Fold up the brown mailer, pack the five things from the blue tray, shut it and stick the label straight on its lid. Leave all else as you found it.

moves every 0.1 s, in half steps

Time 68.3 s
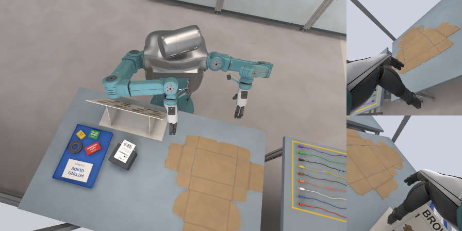C567 R504744342500600500500500400096t515488623i521606624m504606625e432708375 L594752370500600500500500600096t515512623i521394624m504394625e643745430

hold
B500502499
B501509497
B501517495
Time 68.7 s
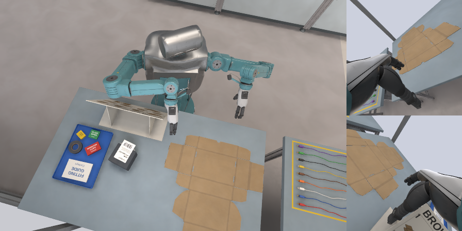C567 R505744342500600500499500400096t515488623i521606624m504606625e433708375 L595752369500600500501500600096t515512623i521394624m504394625e644745430

B502526493
B503534490
B504541488
B504548486
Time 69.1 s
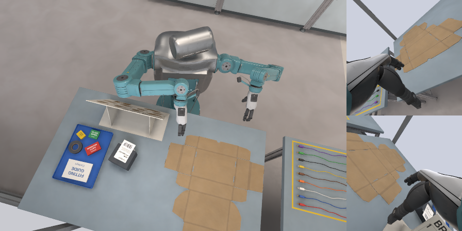C567 R517744341500600500496500400096t515488623i521606624m504606625e445708376 L608752365500600500504500600096t515512623i521394624m504394625e657745424

B505554484
B506558482
B506562481
B506565480
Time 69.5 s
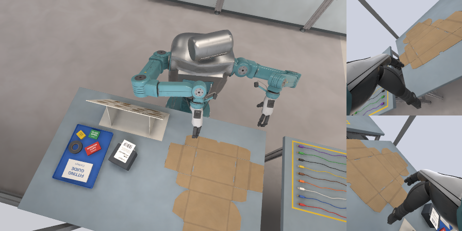C567 R537744337500600500490500400096t515488623i521606624m504606625e465708377 L629752356500600500509500600096t515512623i521394624m504394625e680745414

B506567480
B506568480
B507568480
B507567480
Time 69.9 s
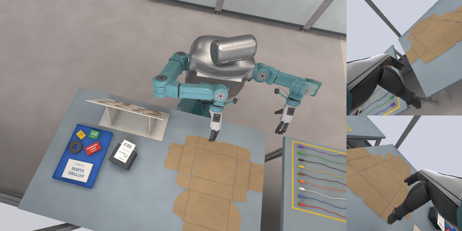C567 R559744333500600500484500401096t515488623i521606624m504606625e490708376 L652752345500600500516500599096t515512623i521394624m504394625e707745400

B506565480
B505561481
B505557483
B505552485
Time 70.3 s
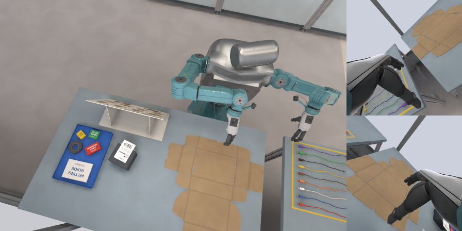C567 R578744327500600500478500402096t515488623i521606624m504606625e512708375 L672752335500600500521500598096t515512623i521394624m504394625e730745385

B504546487
B504539488
B503531490
B502523493
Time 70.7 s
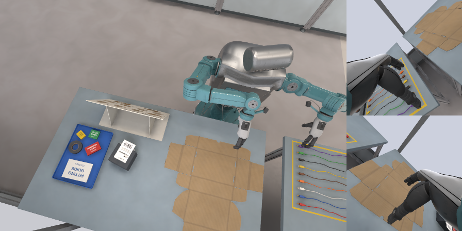C567 R590744323500600500475500403096t515488623i521606624m504606625e527708373 L684752327500600500524500597096t515512623i521394624m504394625e745745375

B501515496
B500507498
hold
hold
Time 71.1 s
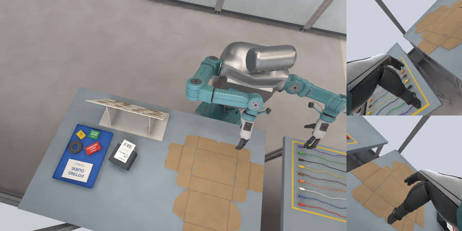C567 R592744323500600500475500403096t515488623i521606624m504606625e530708372 L686752326500600500525500597096t515512623i521394624m504394625e748745373

hold
hold
hold
hold
R500496500 L500496500
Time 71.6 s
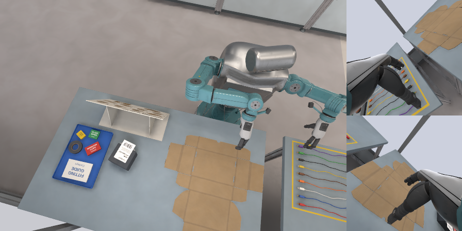C567 R592744323500600500475500403096t515488623i521606624m504606625e530708372 L686752326500600500525500597096t515512623i521394624m504394625e748745373

R502486502e502490502 L500486502e504478509
R501468504e503476507 L501470504e508454520
R501452504498500500500e506462511 L501454504e513420535
R500446502e507454514 L500446502498500500500e517378559
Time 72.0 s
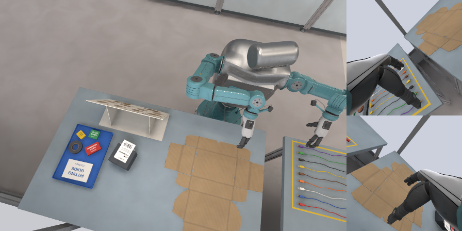C567 R592738323500600499475499403096t515488623i521606624m504606625e531703374 L686746327500600500525500597096t515512623i521394624m504394625e750734377

R500444500e507452514 L498442500e512364564
R500450500e508456512 L498448500e505388546
R500454500e506458511 L498452498e500412531
R498460498e506462511 L499458496e500428522
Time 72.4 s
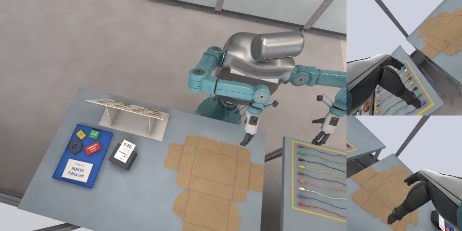C567 R592728323500600499475499403096t515488623i521606624m504606625e532694376 L686736327500600499525500597096t515512623i521394624m504394625e751709388

R498466498e504466509 L498466498e499440516
R500470498e505468507 L498468498e499444514
R500476498500500500500e503470505 L500476498502500500500e500448510
R500490498e502484502 L500490498e501466506
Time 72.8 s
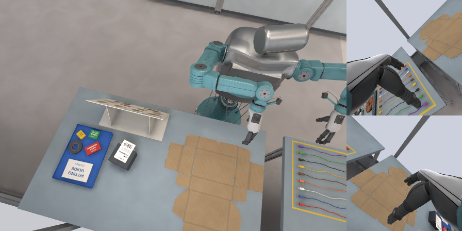C567 R592720323500600500475500403096t515488623i521606624m504606625e533687378 L686728327500600500525500597096t515512623i521394624m504394625e751696391

hold
hold
R498498498500500500500
hold
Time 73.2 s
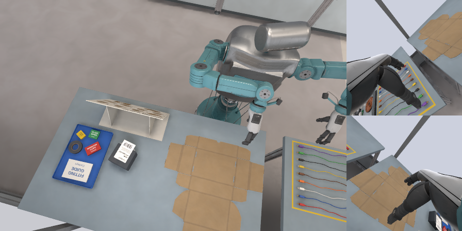C567 R592720322500600500475500403096t515488623i521606624m504606625e533686378 L686728326500600501525500597096t515512623i521394624m504394625e751695391

hold
L501500496500498502500
L501500486498494508500
L502502472496488518500
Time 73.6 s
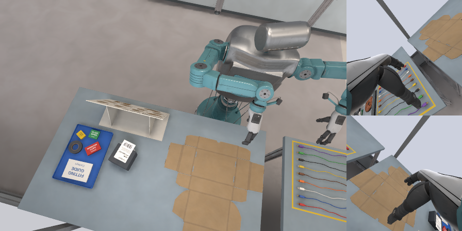C567 R592720322500600500475500403096t515488623i521606624m504606625e533686378 L686728325497600500523501597096t515512623i521394624m504394625e751696391

L505508456497484526500
L506514442496478532500
L504522429496472538500
L500530420497470542500e498578471
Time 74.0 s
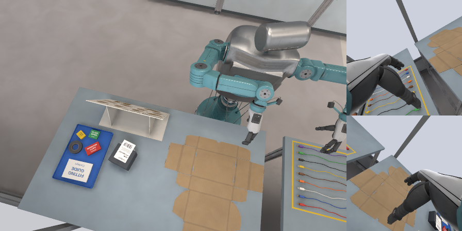C567 R592720322500600500475500403096t515488623i521606624m504606625e533686378 L686731313475597495507507600096t515512623i521394624m504394625e752708387

L495542413499468547500e488588461
L486554407502466549500e479598455
L469566404505466548500e466600446
L452576404505470546500e454596444
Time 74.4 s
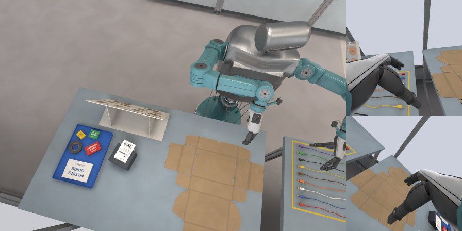C567 R592720322500600500475500403096t515488623i521606624m504606625e533687378 L683739297448585488484504599096t515512623i521394624m504394625e748728377

L432580413505472544500e442592443
L412584423506476540500e430586443
L393582433507482536500e421578445
L376576446506486530500e415566448
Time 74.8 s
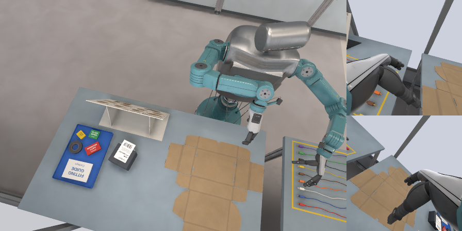C567 R592720322500600500475500403096t515488623i521606624m504606625e533686378 L664758277426564481466489593096t515512623i521394624m504394625e734746365

L367566461503490525500e412556451
L364552474501494523500e413546458
L368542487500498518500e415536464
L378530498499502514500e422524470
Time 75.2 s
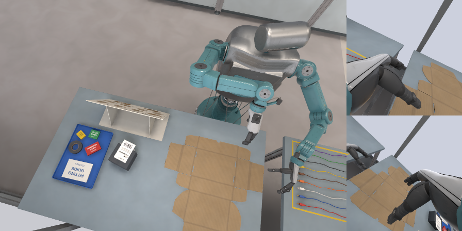C567 R592720322500600500475500403096t515488623i521606624m504606625e533686378 L636769270417552479465481592096t515512623i521394624m504394625e715756356

L393520503500502510500e433516476
L413514505498502508500e446512483
L438508506499502506500e462508488
L464504505499502504500e478504496
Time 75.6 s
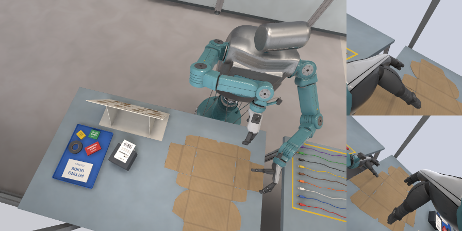C567 R592720322500600500475500403096t515488623i521606624m504606625e533686378 L616773271414547481468479592096t515512623i521394624m504394625e703758351

L485500503
hold
hold
R500500500
hold
